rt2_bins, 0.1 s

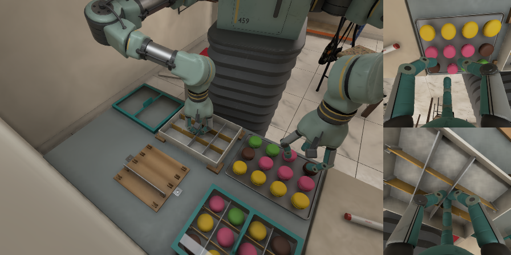R 387 -84 30, 2 4 -100, -19 -98 -5, 1, tips 0 -10 147, 6 5 146, -7 4 146. L 436 223 119, 0 0 -100, 25 -97 0, 47, tips 0 32 147, 27 -16 147, -28 -16 147. Base. Camera 801 77 553, -60 -28 -75, -40 92 -2

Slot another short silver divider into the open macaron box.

0 128 128 128 128 128 128 244 128 127 128 129 128 128 127 128 128 128 128 128 128 128 128 170 128 128 128 128 128 128 128 128 128 128 128 128
